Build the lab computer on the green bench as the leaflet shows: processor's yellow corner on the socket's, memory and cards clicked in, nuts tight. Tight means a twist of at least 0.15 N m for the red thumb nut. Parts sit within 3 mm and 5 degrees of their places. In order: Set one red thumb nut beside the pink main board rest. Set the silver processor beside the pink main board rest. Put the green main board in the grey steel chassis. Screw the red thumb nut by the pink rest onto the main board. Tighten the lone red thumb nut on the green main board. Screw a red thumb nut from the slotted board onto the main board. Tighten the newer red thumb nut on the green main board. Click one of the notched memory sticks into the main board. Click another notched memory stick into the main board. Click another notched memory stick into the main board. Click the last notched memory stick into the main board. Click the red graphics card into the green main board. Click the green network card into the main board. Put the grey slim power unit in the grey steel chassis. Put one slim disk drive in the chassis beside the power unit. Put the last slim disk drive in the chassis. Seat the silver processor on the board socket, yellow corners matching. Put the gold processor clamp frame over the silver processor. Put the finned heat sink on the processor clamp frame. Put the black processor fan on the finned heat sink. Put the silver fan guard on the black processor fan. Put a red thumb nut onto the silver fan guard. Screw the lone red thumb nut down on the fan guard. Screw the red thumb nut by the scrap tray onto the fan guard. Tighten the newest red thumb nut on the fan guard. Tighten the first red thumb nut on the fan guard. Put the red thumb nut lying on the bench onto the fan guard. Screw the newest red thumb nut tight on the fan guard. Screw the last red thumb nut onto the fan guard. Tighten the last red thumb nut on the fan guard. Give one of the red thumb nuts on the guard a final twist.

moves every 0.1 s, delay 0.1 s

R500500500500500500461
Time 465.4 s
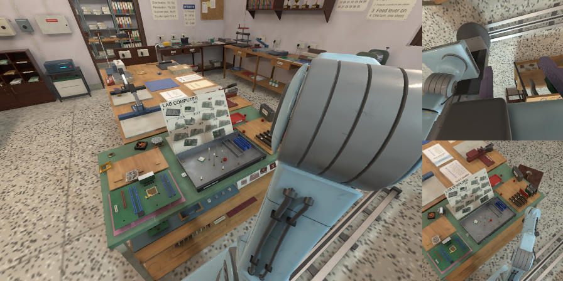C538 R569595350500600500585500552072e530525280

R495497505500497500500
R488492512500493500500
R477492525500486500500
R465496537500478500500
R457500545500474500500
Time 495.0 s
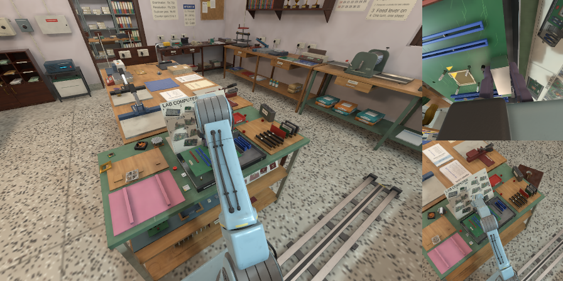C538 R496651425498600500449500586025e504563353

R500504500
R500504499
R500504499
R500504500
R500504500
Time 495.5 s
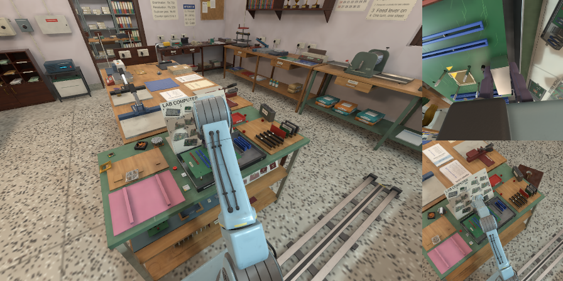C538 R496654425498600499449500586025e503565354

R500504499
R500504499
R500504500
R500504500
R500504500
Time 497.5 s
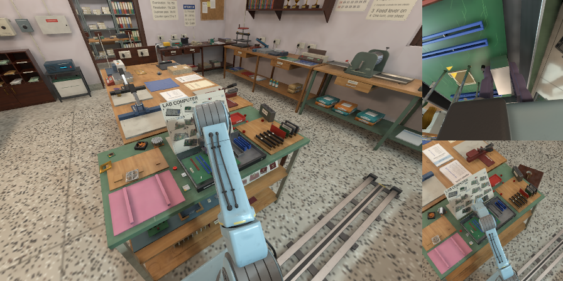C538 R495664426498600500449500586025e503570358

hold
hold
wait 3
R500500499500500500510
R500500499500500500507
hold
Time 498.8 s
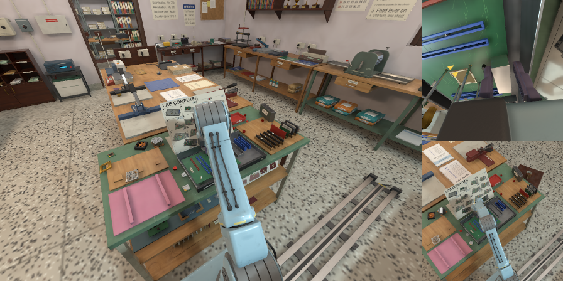C538 R496663425498600500449500586033e503569357

R500487500
R500494500
hold
R500500500
hold
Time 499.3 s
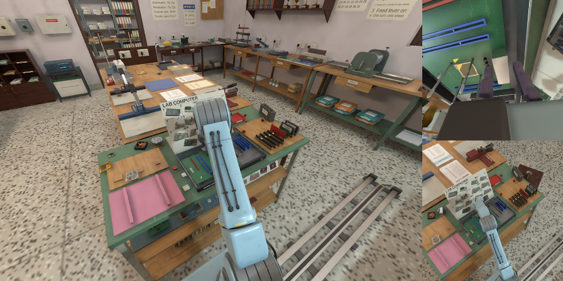C538 R496658425498600500449500586033e503566355

R500494500500500500496
R500483500
R497471498500501500500
R490461493500503500500
R480463485500507499500
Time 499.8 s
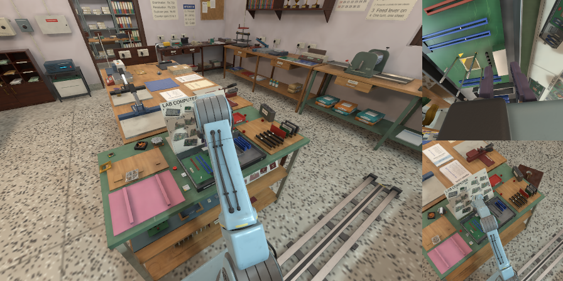C538 R495649424498600500450500586029e504563353

R467479475500512499500
R457494469500515500500
R454499467500517500500e470490475
R455500467500517499500
R455500468500516499500
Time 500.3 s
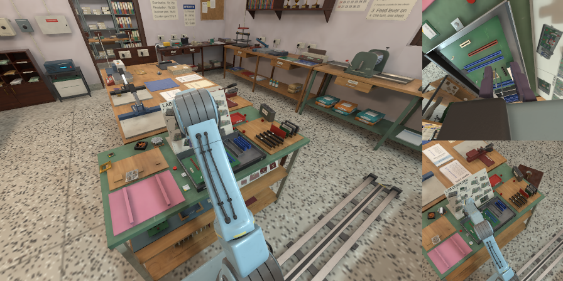C538 R474641410499600500473500596029e493554340

R457505468500516499500
R462516472500514499500
R472528480500510500500
R487536491
R497537498500501500500
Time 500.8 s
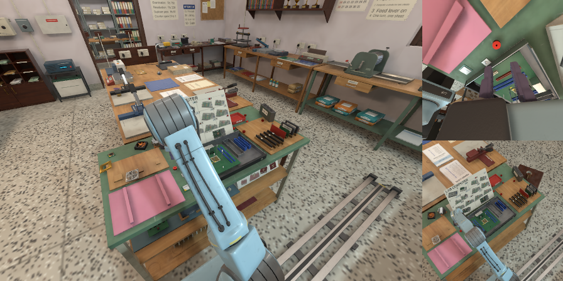C538 R455649395500600500498500600029e479554331

R500529500
R500518500
R501508500
hold
hold
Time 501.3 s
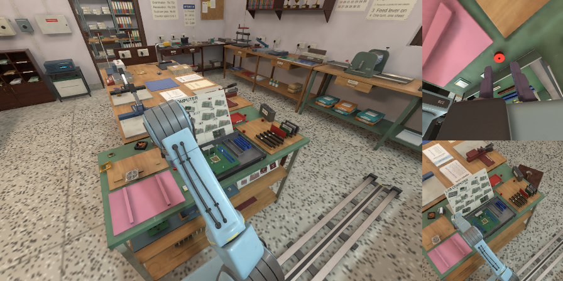C538 R455661395501600500498500600029e476560335

hold
R499506500
R499512500e494507503
R499518500500501500500e493509505
R500519500e495510507
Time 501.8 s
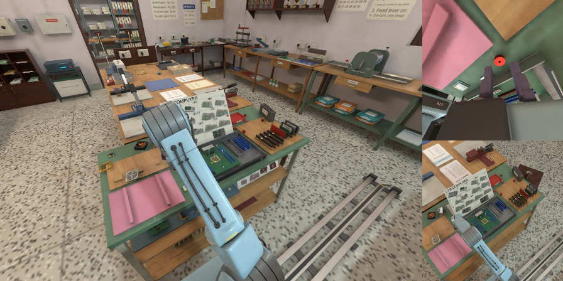C538 R454664395500600500498500600029e475561336

R501515501e497508506
R500508502e499505504
R499503502500500501500e500503502
R500501501
hold
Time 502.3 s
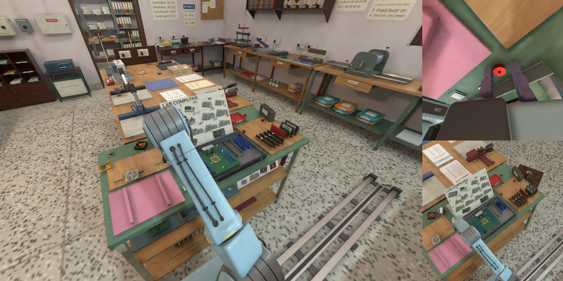C538 R454670396500600500499500600029e474565338

hold
R500500500500500500471
hold
hold
hold
hold
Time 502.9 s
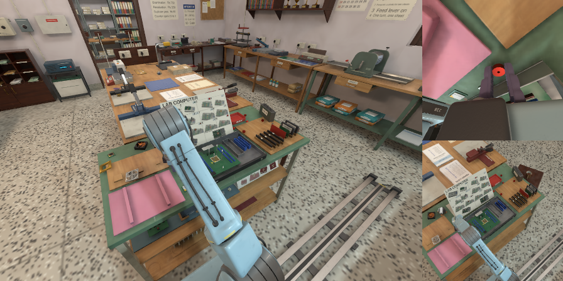C538 R454670396500600500499500600019e474565338

hold
hold
hold
R500487500
R500471500
R500453500
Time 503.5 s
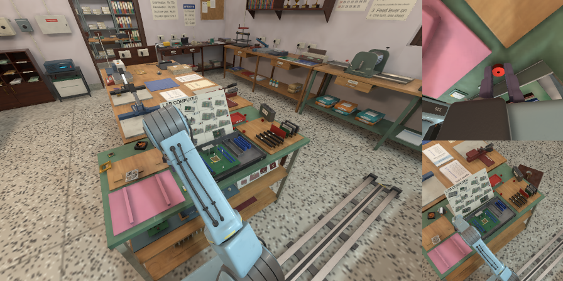C538 R454668396500600500499500600018e474563337

R502444501
R516448501500505500500
R532460500499511500500
R549477500499516500500
R558493500500518500500e520486496
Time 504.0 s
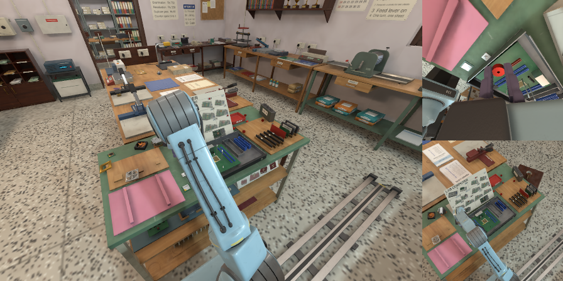C538 R462642396499600500507500600018e483550329

R563500500500520500500
R563500500500521500500
R564500500500521500500
R563501500500520500500
R558509500499518500500
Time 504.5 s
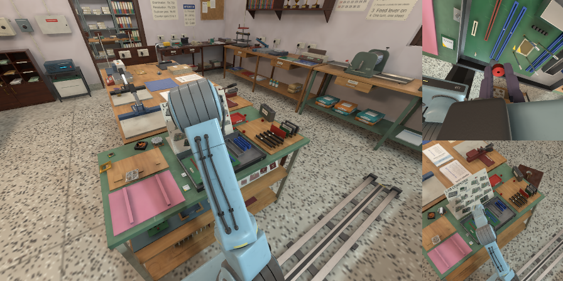C538 R495640396499600500543500590018e496544328

R551520500499516500500
R530534500500510500500e503513521
R511542500
R500536500
R500526500
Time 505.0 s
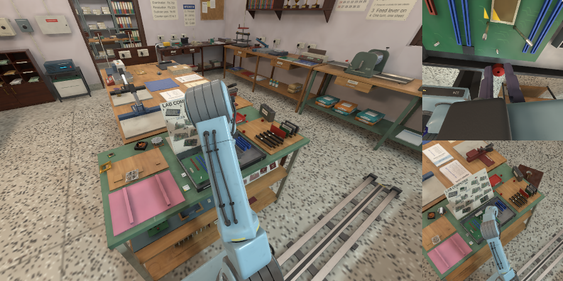C538 R516654396498600499563501578018e502549337

R500513500
hold
hold
hold
hold
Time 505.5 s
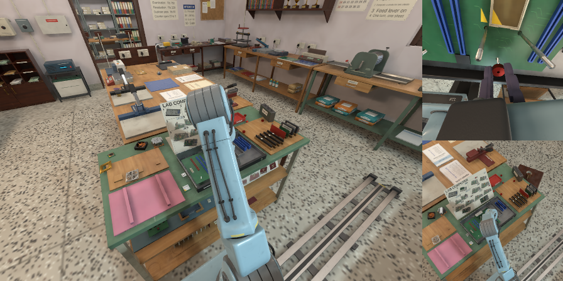C538 R516661396499600500563501578018e501552341

R500502501500500499500
R500504501499500498500
R499505501
R500504501
hold
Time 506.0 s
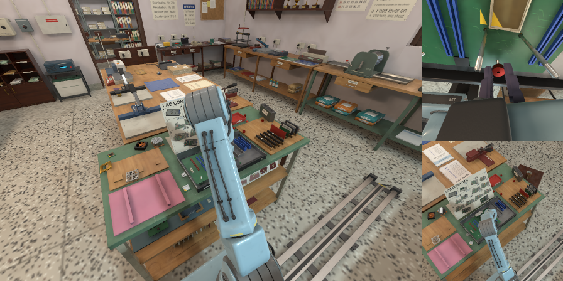C538 R516663396500600499563501578018e500553342

R501501501
R500501501
R499501501
R498501500
R498501499
R499502498
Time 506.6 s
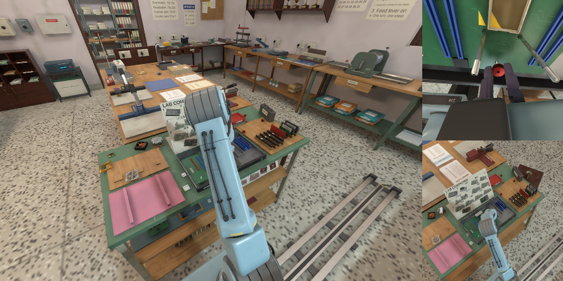C538 R516663396500600499563501578018e500554343

R500502498
R501501499
R502500500
R501501501
R500501502
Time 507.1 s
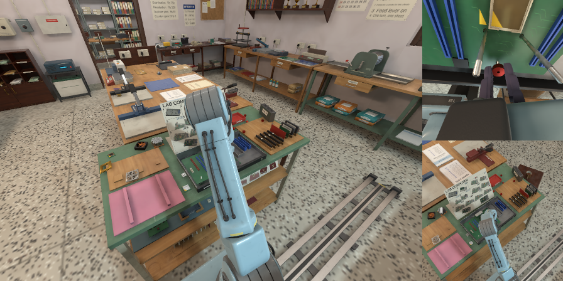C538 R516664396500600499563501578018e500554343

R499500501
R498500500
R499502500
R500504500
R500505500
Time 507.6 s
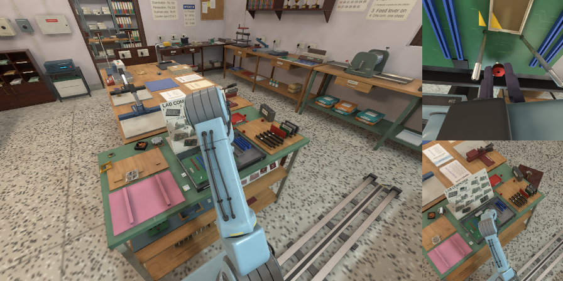C538 R516664396500600499563501578018e500554343

R500504500
R500503500
R500501500
hold
hold
R499501500504500505510
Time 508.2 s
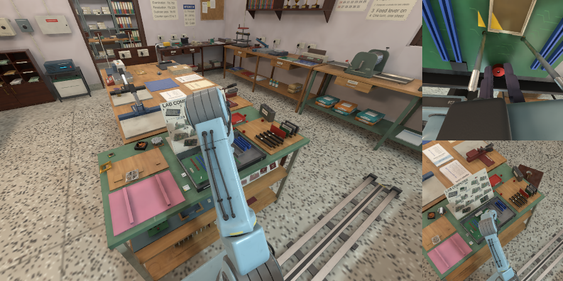C538 R516666396500600499563501578018e500555344

R499500501507500509508
R496499505508500510500
R494499509507500508500
R498499513504500505500
R505500514
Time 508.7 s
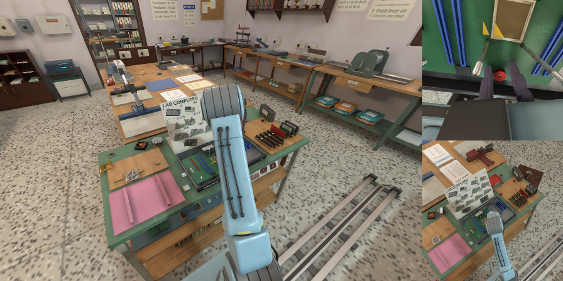C538 R514666398486599510563501578026e510552344

R511500513
R514500509
R515500501
R516500494
R516500488e506496497
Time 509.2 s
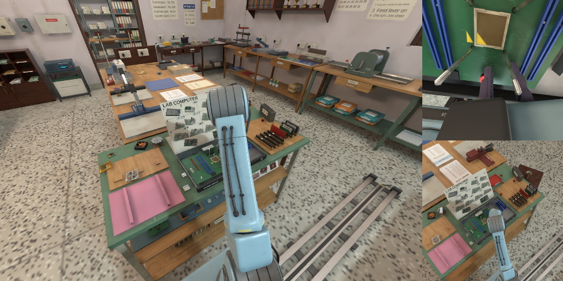C538 R518666403485598512563500578026e513553345

R511500485e504496495
R502500485
R496500484
R489500487
R486500491
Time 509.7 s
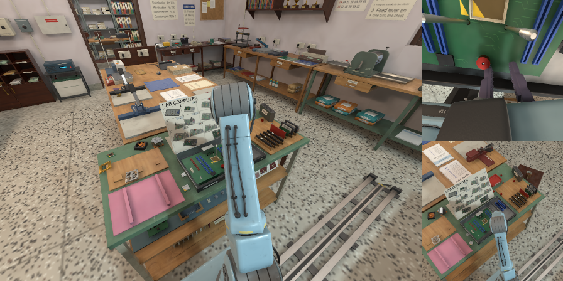C538 R522665397486598511563500578026e515551343

R484500499
R482500507
R485500513
R491500512
R498500512
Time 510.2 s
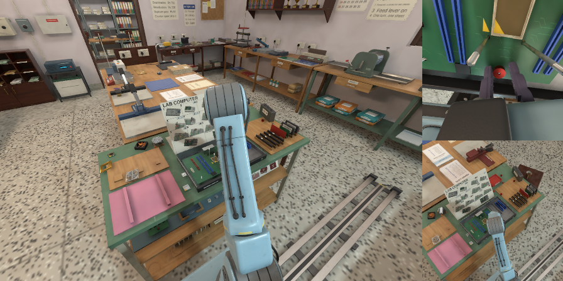C538 R515665397486598510563501578026e512551343

R504500514
R510500513
R514500509
R514500501
R515500493
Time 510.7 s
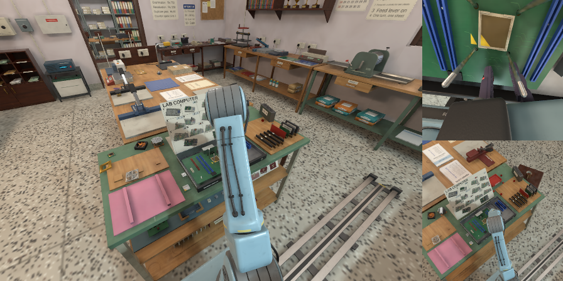C538 R517665403485598511563501578026e512553345

R515500488
R511500486
R502500485
R495500484
R489500486
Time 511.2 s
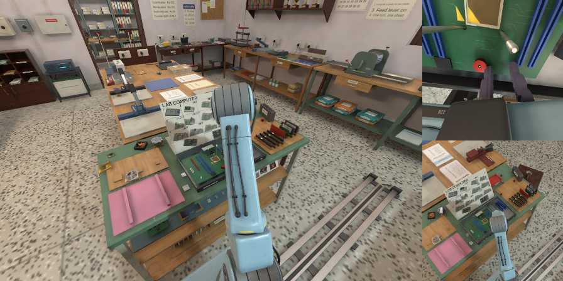C538 R522665398486598512563500577026e516551344

R485500491
R484500499
R482500507
R486500513
R491500512
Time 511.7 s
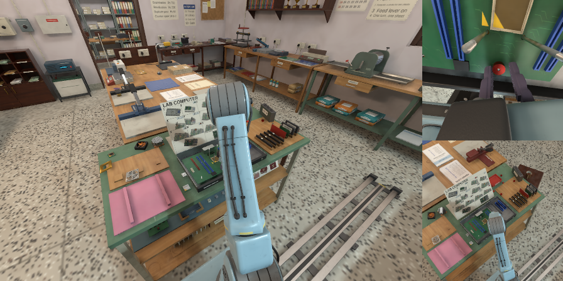C538 R516665396486598510563501578026e513550342

R497500512e494505505
R504500513e498505506
R510500512e503505506
R512500509e505504505
R506500506e502503504
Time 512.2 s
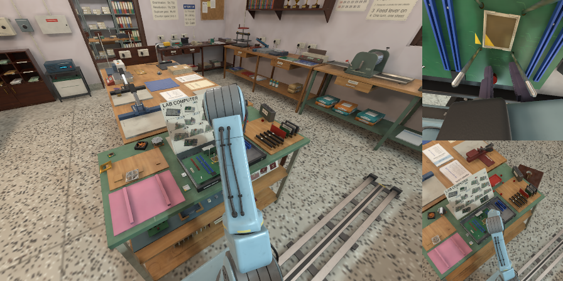C538 R516665403485598511563501578026e511553345

R500500504e498502502
R493500498e495500498
R490500492e493497495
R491499488499500497500
R494500486496500495500
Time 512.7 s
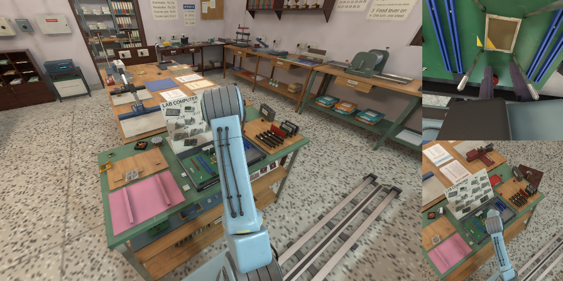C538 R514665402486598510563501578026e510553345

R499501487495500494500
R506501489495500494500
R508500494495500494500
R508500497496500495500
R504500499497500497500
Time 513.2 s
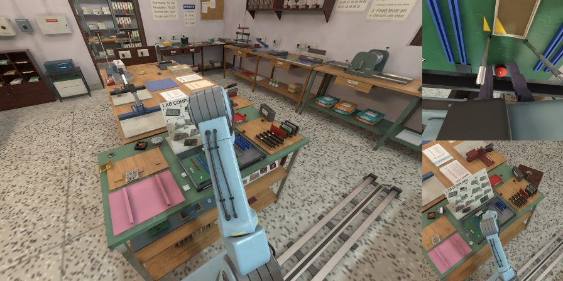C538 R515665396497600502563501578026e502554343

hold
hold
hold
R499500502500524500473
R499500504500548500500
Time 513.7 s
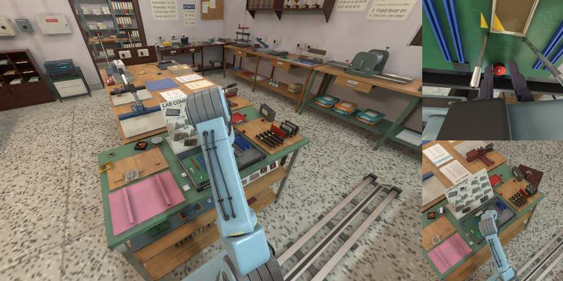C538 R516665396499600500567501574026e501554343

R498500505500555499500
R499500505500556500500e471515501
R500500505500557500500
R500500504500557500500
R501500504500556500500
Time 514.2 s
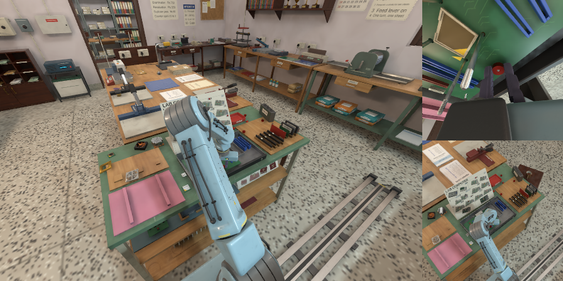C538 R516666398499600500597501477018e487561344

R501499504500556500500e474522502
R502499503500558500500
R502499503500557500500
R503499502500556500500
R503499501500556500500e480525503
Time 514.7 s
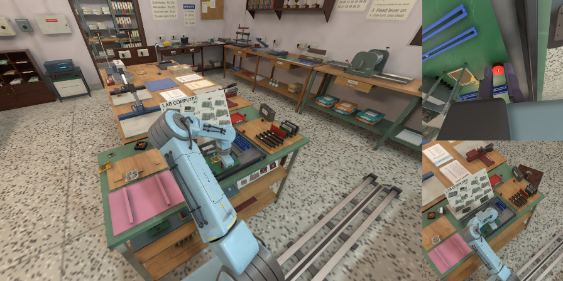C538 R517666400499600500525500403018e474573345

R502499500501557500500
R502499500501557500500
R501498499501556501500e484527502
R501498499501554501500
R500498499501541501500
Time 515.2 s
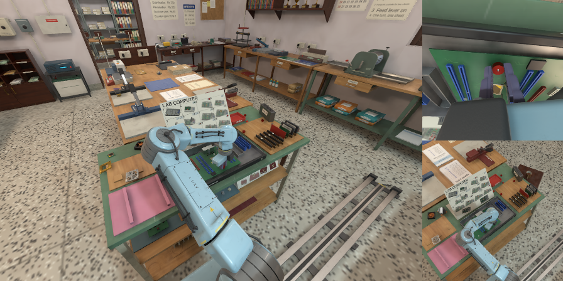C538 R520666399500600499427499431018e464587347

R499498500501527501500
R500500500500493500500
R499500501
hold
hold
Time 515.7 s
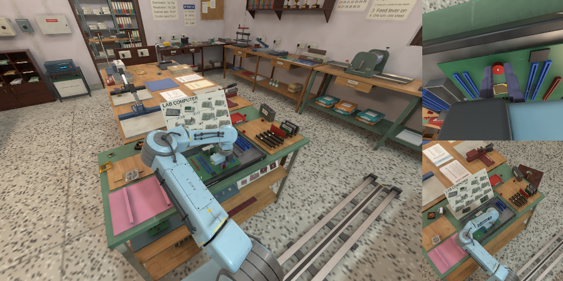C538 R520666399500600500416500445018e462591347

hold
R500500500500499500510
R500500500500499500508
hold
hold
R500500500499494500500
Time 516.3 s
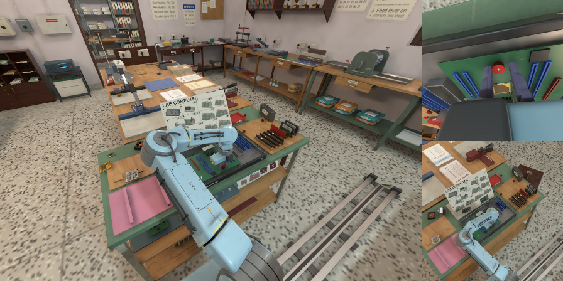C538 R520666399500600500417500445026e462590347

R499499503499477501500
R498498505500462501500e512482500
R497498504500457500500e512481499
R496500502500456500500e512480498
R496500500500456500500e512480497
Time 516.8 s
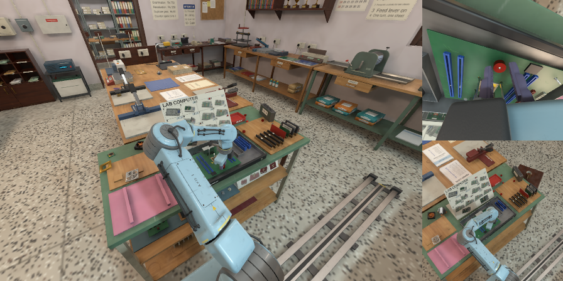C538 R519665401499600499460499408026e467583347

R496500499500461500500
R498500499500479500500
hold
hold
hold
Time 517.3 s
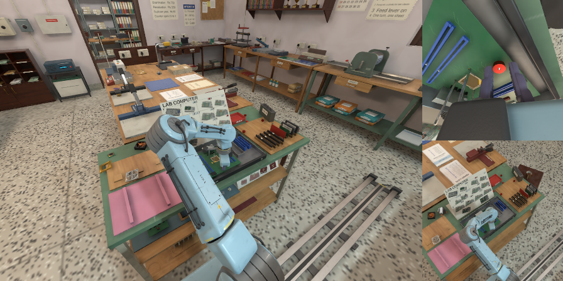C538 R518665401499600500505500400026e471576346

R502500499500521500473
R503501498500541500500
R503501498500547500500
R503500498500548500500e485525503
R502500497500549500500
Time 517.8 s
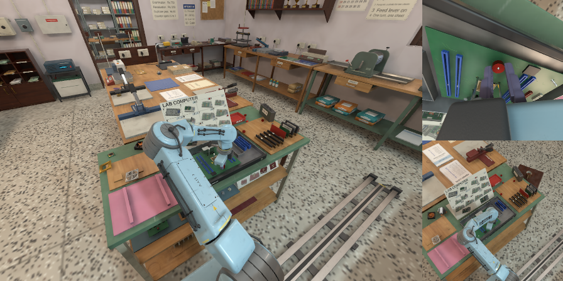C538 R519665400499600500449499414019e467582346

R502500496500549500500
R501500496501549501500
R499500496501545501500e488524500
R499500497500529500500
hold
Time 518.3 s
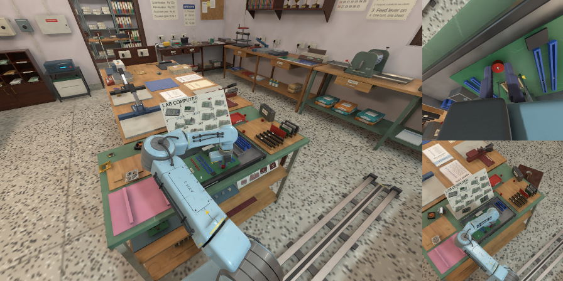C538 R520665399499600500401499483019e460595347

R498501499
hold
R500500500500500500500
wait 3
R500500500500500500511
hold
hold
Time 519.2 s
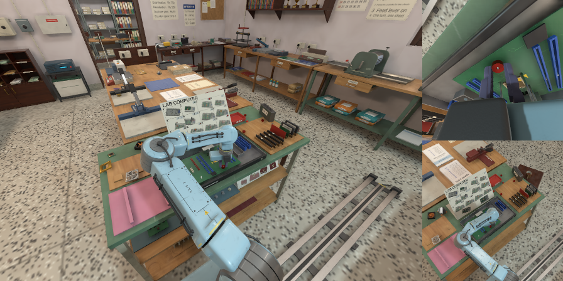C538 R520665399499600500401499487021e459597348

hold
hold
R499497500
R500492499500500501500
R500482499
R500472499
